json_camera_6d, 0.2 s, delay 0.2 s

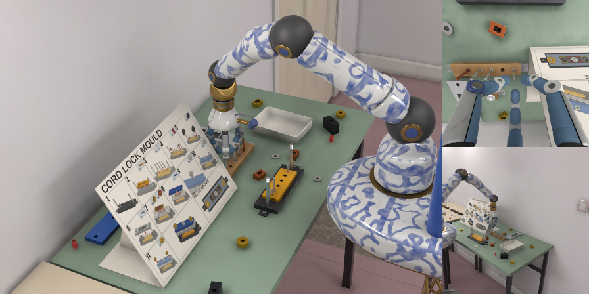R 12 12 1926, 3 83 56, -84 32 -43, 22, tips 0 -19 147, 17 9 147, -16 9 146. Base. Camera 1209, -5 -82 -57
{"arm": {"position": [0.012, 0.012, 1.926], "rotation": [0.540, 0.456, -0.707, -0.841, 0.325, -0.433], "gripper": 0.022, "thumb": [0.000, -0.019, 0.147], "index": [0.017, 0.009, 0.147], "middle": [-0.016, 0.009, 0.146]}, "base": [0.000, 0.000, 0.000]}

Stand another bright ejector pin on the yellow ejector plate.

{"arm": {"position": [0.013, 0.033, 1.941], "rotation": [0.539, 0.443, -0.716, -0.842, 0.302, -0.447], "gripper": 0.022, "thumb": [0.000, -0.019, 0.147], "index": [0.017, 0.009, 0.147], "middle": [-0.016, 0.009, 0.146]}, "base": [0.000, 0.000, 0.000]}
